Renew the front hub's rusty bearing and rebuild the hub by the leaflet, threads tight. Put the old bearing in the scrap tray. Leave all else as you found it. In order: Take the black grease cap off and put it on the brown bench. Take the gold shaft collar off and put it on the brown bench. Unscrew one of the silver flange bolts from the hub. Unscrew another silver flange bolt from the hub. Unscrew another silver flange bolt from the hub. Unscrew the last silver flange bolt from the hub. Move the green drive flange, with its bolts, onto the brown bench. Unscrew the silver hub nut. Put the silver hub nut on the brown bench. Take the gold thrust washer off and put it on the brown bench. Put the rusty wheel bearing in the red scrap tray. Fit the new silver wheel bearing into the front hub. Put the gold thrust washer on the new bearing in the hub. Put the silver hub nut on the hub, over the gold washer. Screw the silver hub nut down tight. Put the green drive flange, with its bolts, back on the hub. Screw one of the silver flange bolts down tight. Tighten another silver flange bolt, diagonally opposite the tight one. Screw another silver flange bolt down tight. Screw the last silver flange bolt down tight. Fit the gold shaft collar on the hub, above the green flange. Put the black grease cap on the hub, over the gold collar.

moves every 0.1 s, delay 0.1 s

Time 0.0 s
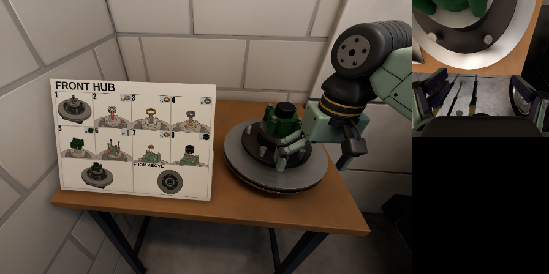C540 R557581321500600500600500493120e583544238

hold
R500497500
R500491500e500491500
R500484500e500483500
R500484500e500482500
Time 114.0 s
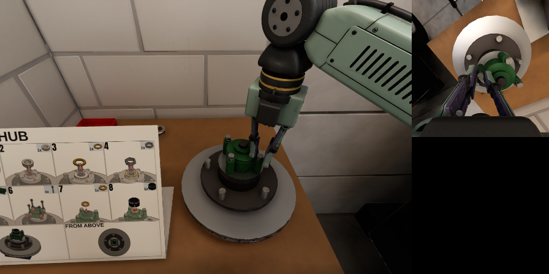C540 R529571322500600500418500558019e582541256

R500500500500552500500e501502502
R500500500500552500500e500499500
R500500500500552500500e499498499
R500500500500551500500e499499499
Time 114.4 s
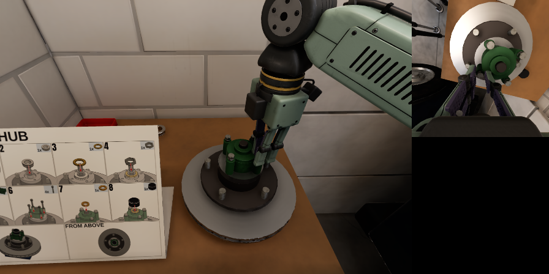C540 R529571322500600500479500598019e582542256

R500500500500548500488e500500500
R500500500500536500500
R500500500500518500500e502504503
R500500500500488500500e505514511
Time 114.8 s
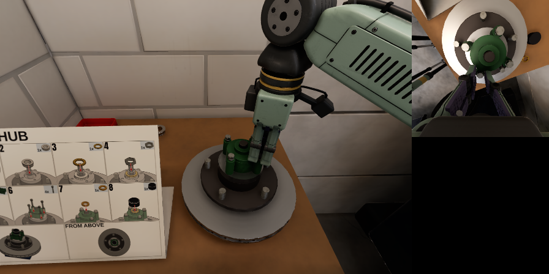C540 R529571322500600500543500590015e582541255

R500500500500462501500e504512510
R500500500500450501500e502506505
R500500500500448500500e500500501
R500500500500446500500e499499500
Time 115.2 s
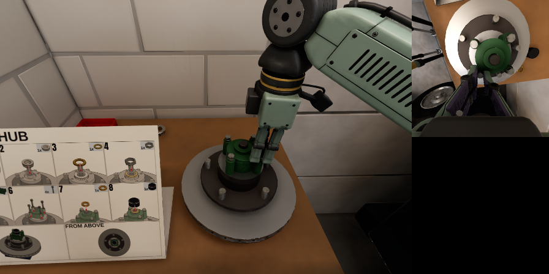C540 R529571322500600500505500600012e584545258

R500500500500447500500e499499499
R500500500500447499500e500500501
R500500500500446499500e499497499
R501500500500447500500e500499499
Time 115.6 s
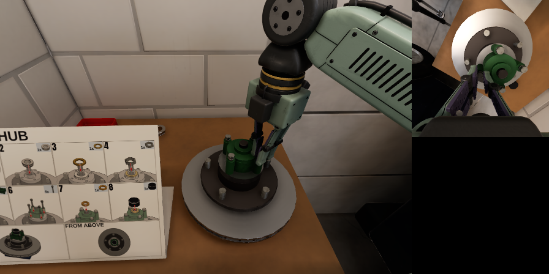C540 R529571322500600500433500574012e583545258

R501500500500447500500e501503501
R501500500500448500500e501502501
R501500500500446500500e503510508
R501500500500447500500e503513511
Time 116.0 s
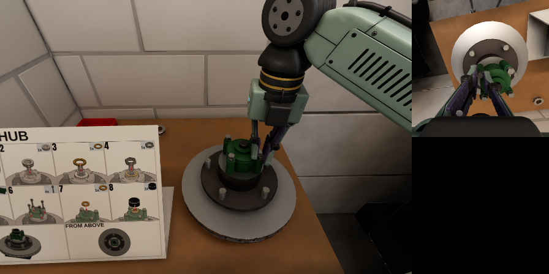C540 R529571322500600500400500506012e583545259

R501500500500450500500e503513510
R501500500500469500500
hold
R501500500500498500500
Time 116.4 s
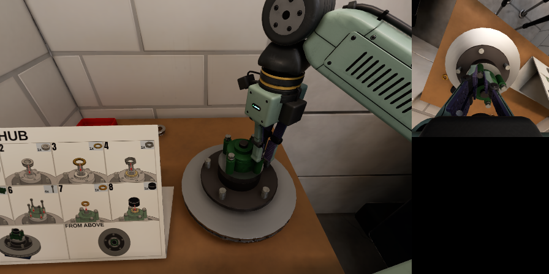C540 R529570322500600500417500444012e585550263

hold
hold
R501500500500523500510e497485487
R501500500500546500507e493472476
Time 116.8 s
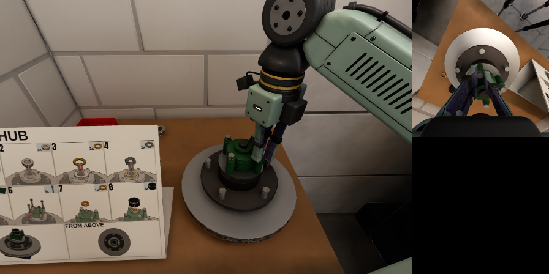C540 R529570322500600500418500442012e585550263

R501500500500557500500e493476479
R500500501500557500500e495487489
R500500501500556500500e499497498
R500499500500555500500e500500500
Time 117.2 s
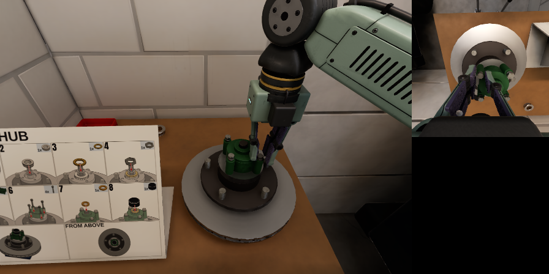C540 R529571322500600500401500511019e582542256

R500500500500556500500e500501501
R500500500500556499500e500500500
R500500500500556499500e500500500
R500500500500556500500e501502501
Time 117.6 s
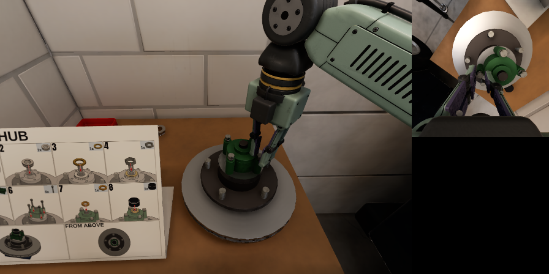C540 R529571322500600500438500579019e582542256

R500500500500556500500e500499499
R500500500500556500500e499497498
R500500500500555500500e500500500
R500500500500553500488e501502501
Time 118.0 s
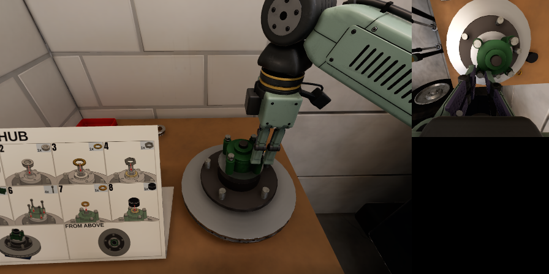C540 R529571322500600500515500599019e582541256

R500500500500538500500e500500500
R500500500500519500500e501503503
R500500500500487500500e505513510
R500500500500459500500e503509507
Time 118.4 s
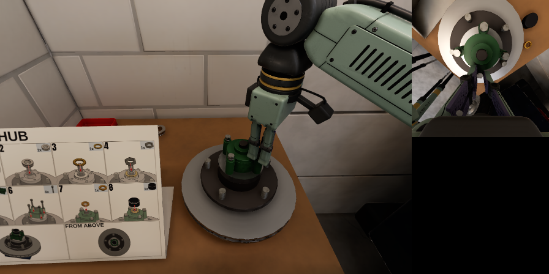C540 R529571322500600500565500576013e582542256

R500500500500444500500e501504503
R500500499500442500500e500500499
R500500499500442500500e501503502
R500500499500443500500e500501501
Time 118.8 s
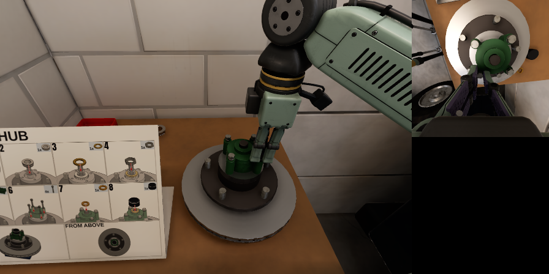C540 R529571322500600500501500600012e583545258

R500500499500443500500e500501502
R501500499500442500500e500501501
R501500499500442500500e499498499
R501500500500442499500e498495497
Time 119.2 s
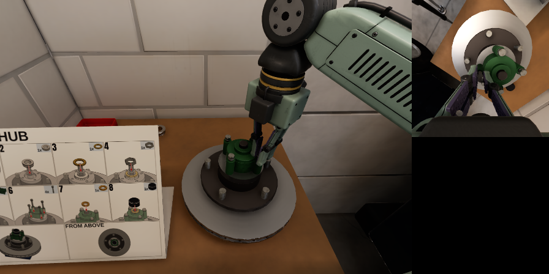C540 R529571322500600500427499568012e584546259

R501500500500443499500e499498499
R501500500500443500500e502508507
R501500500500443500500e504512509
R501500500500446500500e503513512
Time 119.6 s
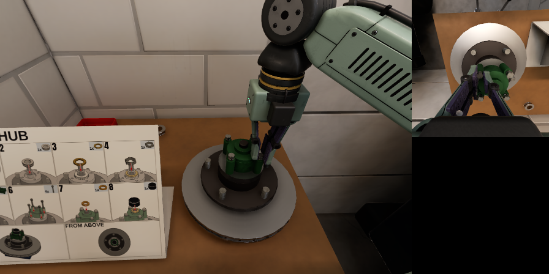C540 R529570322500600500400500491012e584546259

R501500500500465500500
hold
hold
R501500501
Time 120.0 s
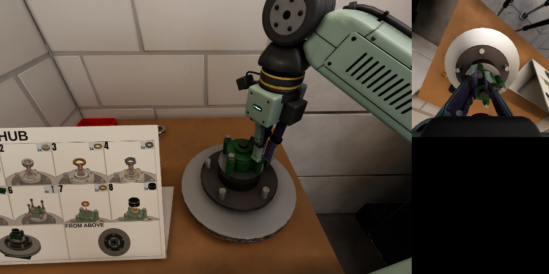C540 R529570322500600500418500443012e585550263

R501500501500504500510
R501500501500523500507e496484487
R501500501500543500500
R500499499500554499500e493476480
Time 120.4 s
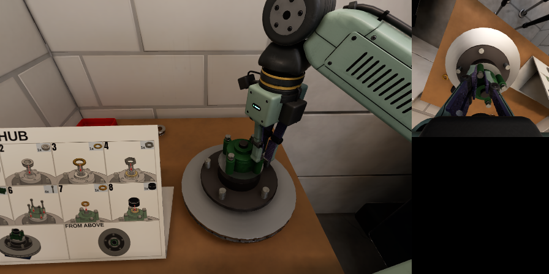C540 R529571322500600500411499454017e584548261

R500500500500555500500e496489491
R500500500500555500500e499497497
R500500500501556500500e500500499
R500499500500556500500e500500499
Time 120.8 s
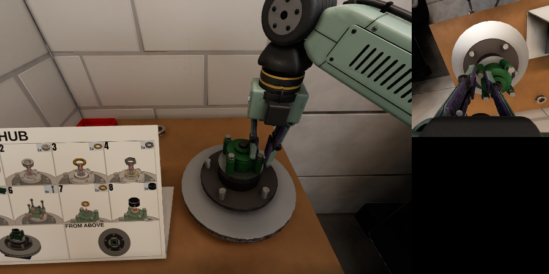C540 R529571322500600500404500530019e582542256

R500500500500555500500e500500500
R500500500500556500500e500500500
R500500500500556500500e501501501
R500500500500555500500e500500500
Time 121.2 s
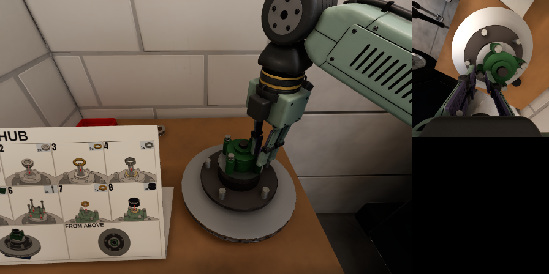C540 R529570322500600500457500590019e582542256

R500500500500555500500e500501501
R500500500500555500500e500501500
R500500500500553500488e500499500
R500500500500539500500e499497498
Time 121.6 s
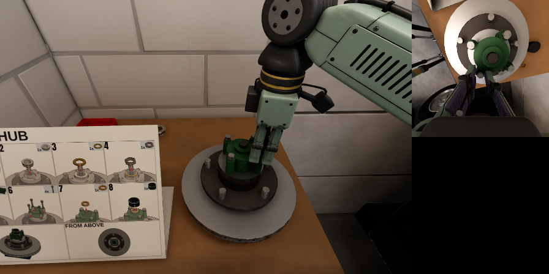C540 R529570322500600500535500594019e582542256

R500500500500519500500e501503503
R500500500500486500500e505514511
R500500500500459500500e504512510
R500500500500445500500e501504503
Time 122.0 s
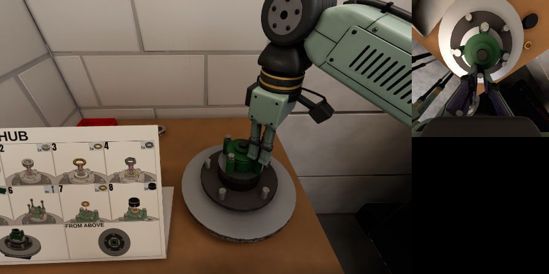C540 R529570322500600500558500581012e583544258

R500500500500443500500e499497498
R500500500500441500500e500500500
R500500500500443500500e500501501
R500500500500443500500e500502502
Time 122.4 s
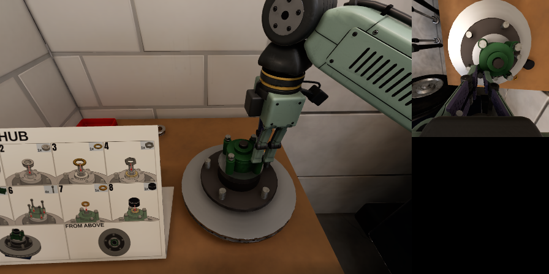C540 R529570322500600500480500598012e583545258

R500500500500443500500e500500501
R501500500500442500500e500499499
R501500500500442500500e499497498
R501500500500442499500e500499500
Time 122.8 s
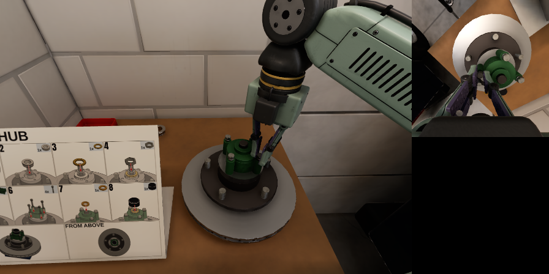C540 R529570322500600500414500551012e583545259

R500500500500443499500e502507507
R500500500500442500500e503512510
R501500500500447500500e503513510
R501500500500465500500
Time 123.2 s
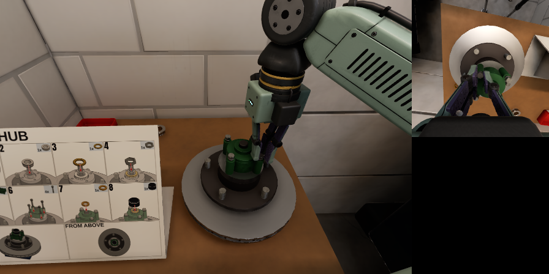C540 R529570322500600500404500471012e584547261

R501500501500486500500
hold
hold
R500500500500523500510e497484486
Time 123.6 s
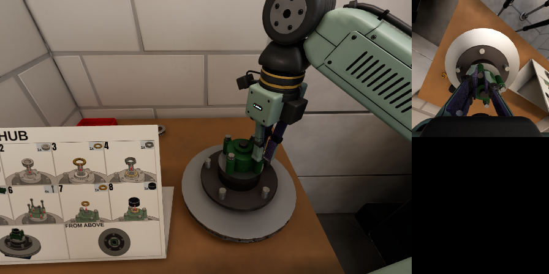C540 R529570322500600500418500443012e585550263

R500500500500545500507e493471475
R501500500500556499500e492475479
R500500500500557500500e496490491
R500500501501557500500e500499497
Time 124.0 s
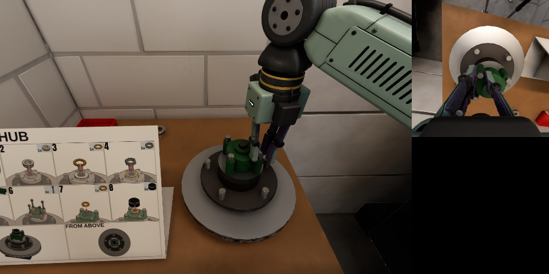C540 R529570322500600499401500489019e582542257

R500500501501555500500e500500499
R500500500500555500500e500501501
R500500500500555500500e500499500
R500500500500555500500e501501501
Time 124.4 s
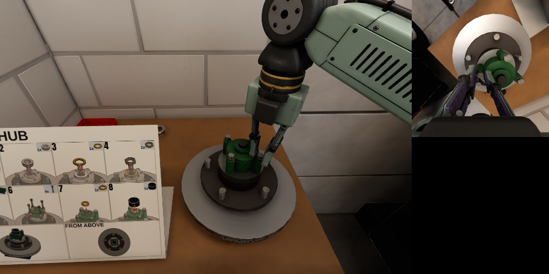C540 R529570322500600500424500566019e582542256

R500500500500556500500e500500500
R500500500500555500500e500501501
R500500500500556500500e500500500
R500500500500554500500e500499499
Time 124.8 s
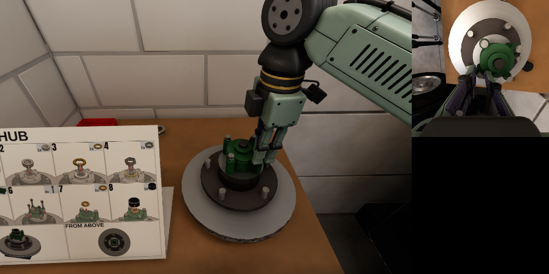C540 R529570322500600500496500600019e582542256

R500500500500553500488e500499499
R500500500500539500500e501503502
R500500500500520500500
R500500500500487500500
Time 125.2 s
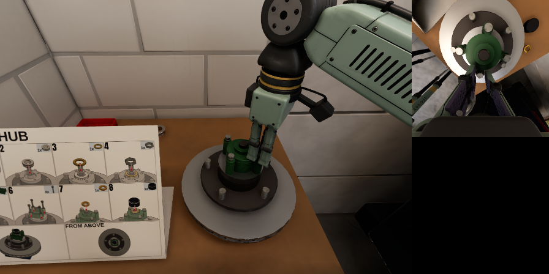C540 R529570322500600500562499579019e582542256

R500500500500459500500e504511508
R500500500499445500500e501502502
R500500500499442500500e499495497
R500499499500442500500e500500500
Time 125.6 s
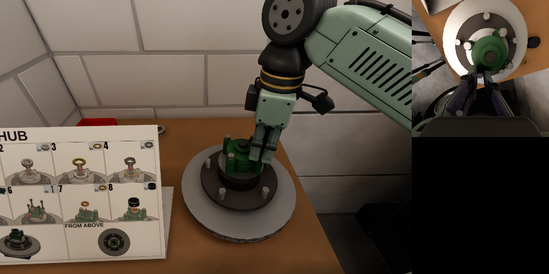C540 R529570322500600500522500597013e583544258

R500499499500443500500e500500500
R500499499500442500500e500501501
R500499499500442500500e500500500
R501499499500443500500e500500500
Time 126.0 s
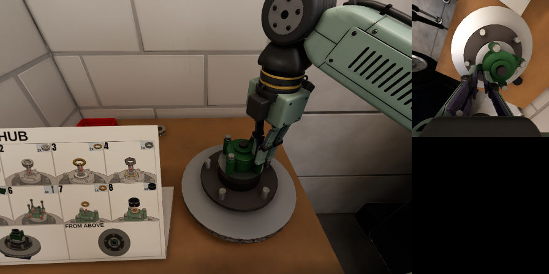C540 R529570322500600500442500581012e583545259

R501499499500442500500e500500500
R501499500500441500500e500499499
R501499500500442500500e502506505
R501499500500442500500e504516514
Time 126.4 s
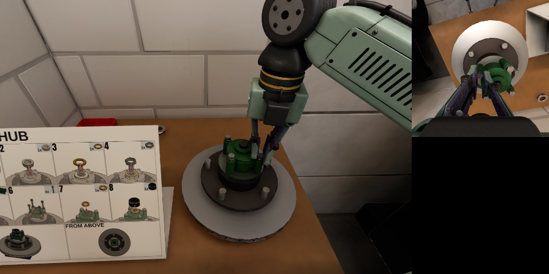C540 R529570322500600500401500512012e583545259

R501499500500446500500e503514512
R501499500500466500500
R501499500501488500500e501502500
hold
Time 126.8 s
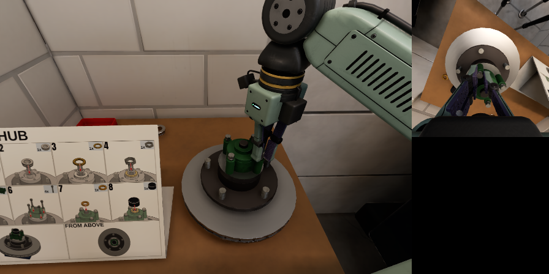C540 R529570322500600500417500445012e585549263

hold
R501499501500523500510e496485488
R501499501500545500507
R501499501500556499500e493476481
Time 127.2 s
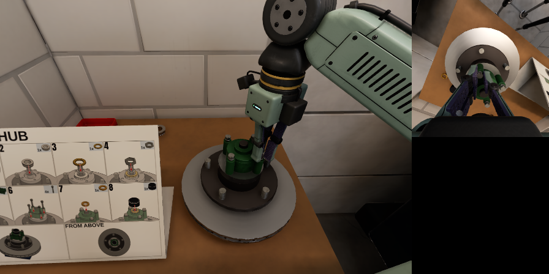C540 R529570322499600500412499452012e584548261

R501499500500557499500e496489492
R501499500500557500500e498496497
R501500500500557500500e500500500
R500500500500556500500e500499500
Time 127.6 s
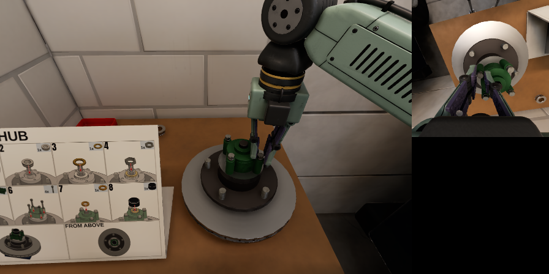C540 R529570322500600500405500530019e582542256

R500500500500556500500e499498499
R500500500500556500500e499499500
R500500500500555500500e500500501
R500500500500556500500e500501501
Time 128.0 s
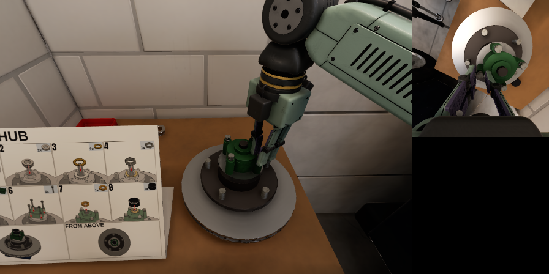C540 R529570322500600500456500590019e582542256

R500500500500555500500e500500500
R500500500500556500500e500500500
R500500500500554500488e500500501
R500500500500539500500e501503502
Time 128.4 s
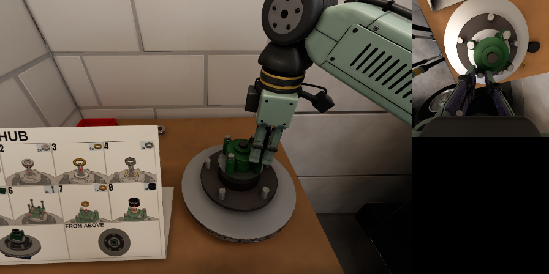C540 R529570322500600500535500594019e582542256

R500500500500519500500
R500500500500486500500e503509508
R500500500500459500500e503509508
R500500500499444500500e502504503
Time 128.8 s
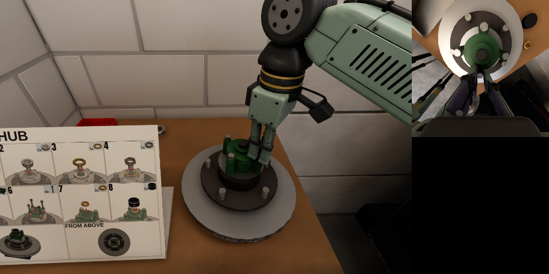C540 R529570322501600501559499581012e583543257

R500500499499443500500e501502502
R500500499500443500500e501502501
R500500499500441500500e500500499
R500500499500442500500e499499499
